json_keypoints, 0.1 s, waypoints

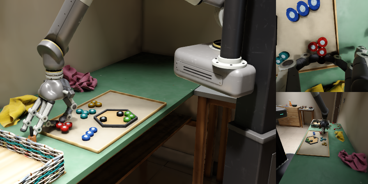R 470 434 27, 0 3 -100, -16 99 3, 16, tips 0 -22 158, 30 113 167, 0 17 160, -30 115 165. Camera -651 875 589, 76 -54 -35, -58 -81 0
{"arm": {"points": [470.1, 430.5, 146.7, 472.8, 415.9, 26.3, 467.0, 451.5, 27.3], "thumb": [0.0, -22.0, 158.0], "index": [30.3, 112.6, 167.0], "middle": [0.0, 17.4, 160.2], "ring": [-30.3, 115.3, 164.6]}}

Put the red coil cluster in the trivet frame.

{"arm": {"points": [470.9, 430.2, 162.2, 472.0, 422.5, 42.0, 468.8, 443.5, 42.5], "thumb": [0.0, -19.6, 157.0], "index": [30.3, 115.2, 164.6], "middle": [0.0, 14.4, 158.8], "ring": [-30.3, 109.3, 168.6]}}
